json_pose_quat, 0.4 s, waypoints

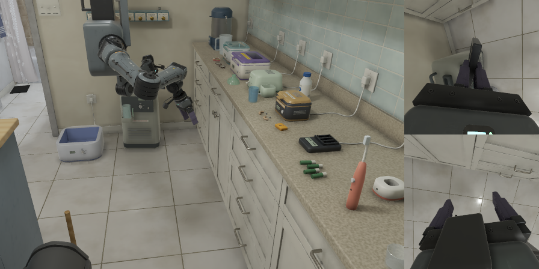R 408 -272 733, 38 1 -92, 32 -94 13, 94. L 272 612 667, 26 34 -90, -38 -82 -42, 16. Base. Camera 184 -1858 1435, 16 88 -44, 99 -17 1
{"right": {"position": [0.408, -0.272, 0.733], "rotation": [0.031, 0.966, 0.172, 0.191], "gripper": 0.094}, "left": {"position": [0.272, 0.612, 0.667], "rotation": [0.199, -0.951, 0.220, -0.090], "gripper": 0.016}, "base": [0.000, 0.000, 0.000]}

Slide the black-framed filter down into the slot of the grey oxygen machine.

{"right": {"position": [0.407, -0.271, 0.732]}, "left": {"position": [0.160, 0.718, 0.659], "rotation": [0.176, -0.978, 0.107, -0.031], "gripper": 0.000}}
